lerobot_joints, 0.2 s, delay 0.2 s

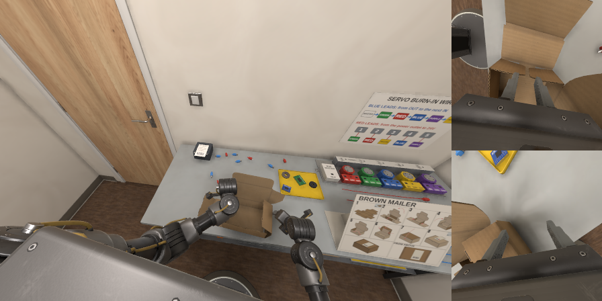R joints -5 3 -16 104 5 -70 40, 461 -176 880, 46 8 -88, -42 -85 -30, 80. L joints 18 -1 -44 82 62 -103 73, 449 97 879, 0 0 -100, 100 3 0, 33. Torso joints 944. Base. Camera 126 19 1642, 68 18 -71, 26 -97 0
{"right_j1.pos": -5.2, "right_j2.pos": 2.7, "right_j3.pos": -15.5, "right_j4.pos": 103.9, "right_j5.pos": 5.3, "right_j6.pos": -70.4, "right_j7.pos": 40.4, "right_grip.pos": 73, "left_j1.pos": 17.7, "left_j2.pos": -1.2, "left_j3.pos": -43.7, "left_j4.pos": 82.3, "left_j5.pos": 62.0, "left_j6.pos": -102.8, "left_j7.pos": 72.6, "left_grip.pos": 30, "t1.pos": 943.8, "forward.pos": 0.0, "left.pos": 0.0, "turn_left.pos": 0.0}

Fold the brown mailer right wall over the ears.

{"right_j1.pos": -4.6, "right_j2.pos": -1.5, "right_j3.pos": -14.5, "right_j4.pos": 102.7, "right_j5.pos": 3.1, "right_j6.pos": -70.6, "right_j7.pos": 41.0, "right_grip.pos": 59, "left_j1.pos": 17.1, "left_j2.pos": -2.0, "left_j3.pos": -42.4, "left_j4.pos": 81.1, "left_j5.pos": 61.7, "left_j6.pos": -101.5, "left_j7.pos": 71.6, "left_grip.pos": 31, "t1.pos": 943.1, "forward.pos": 0.0, "left.pos": 0.0, "turn_left.pos": 0.0}
